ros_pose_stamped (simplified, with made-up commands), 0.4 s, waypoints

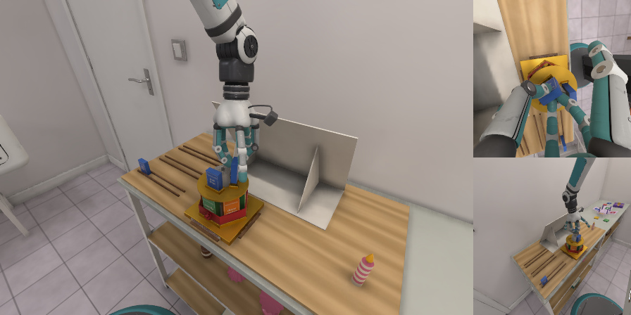R 475 -230 199, -22 -9 -97, -40 92 1, 14, tips 0 -15 147, 89 -29 145, 9 13 146, -9 12 147, -89 -29 145. Base. Camera 107 -462 497, 71 44 -55, 52 -86 -2
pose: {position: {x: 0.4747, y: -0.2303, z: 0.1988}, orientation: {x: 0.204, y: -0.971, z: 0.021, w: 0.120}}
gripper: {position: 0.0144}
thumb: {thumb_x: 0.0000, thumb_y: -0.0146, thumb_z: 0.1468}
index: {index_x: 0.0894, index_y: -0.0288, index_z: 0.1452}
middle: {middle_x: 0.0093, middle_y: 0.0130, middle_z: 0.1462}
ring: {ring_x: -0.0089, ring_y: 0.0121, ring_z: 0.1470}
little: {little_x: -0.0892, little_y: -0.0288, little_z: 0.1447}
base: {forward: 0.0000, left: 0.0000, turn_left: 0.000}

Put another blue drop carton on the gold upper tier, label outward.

pose: {position: {x: 0.4750, y: -0.2271, z: 0.1953}, orientation: {x: 0.213, y: -0.970, z: 0.021, w: 0.114}}
gripper: {position: 0.0004}
thumb: {thumb_x: 0.0000, thumb_y: -0.0050, thumb_z: 0.1419}
index: {index_x: 0.0893, index_y: -0.0287, index_z: 0.1452}
middle: {middle_x: 0.0103, middle_y: 0.0060, middle_z: 0.1442}
ring: {ring_x: -0.0077, ring_y: 0.0033, ring_z: 0.1430}
little: {little_x: -0.0900, little_y: -0.0287, little_z: 0.1448}
base: {forward: 0.0002, left: 0.0000, turn_left: 0.000}
